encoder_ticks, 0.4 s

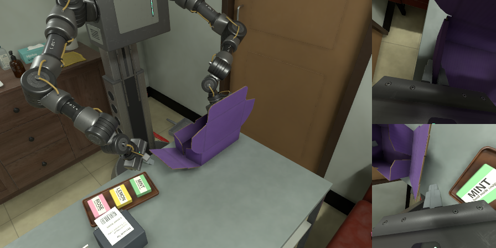R joints 60 47 -91 76 -47 17 88, 512 -288 839, 1 57 -82, 47 -73 -50, 0. L joints 59 20 -94 87 -52 -52 140, 552 116 818, 47 -1 -88, -1 -100 0, 9. Torso joints 848. Base. Camera 1193 -676 1609, -60 52 -61, 68 73 -5
2731,2585,1018,2914,1510,2246,3050,0,2715,2272,977,3038,1453,1452,3640,9,848,0,0,2048

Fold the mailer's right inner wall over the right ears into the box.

2741,2583,995,2915,1527,2255,3068,0,2714,2271,974,3031,1462,1455,3635,6,847,0,0,2048
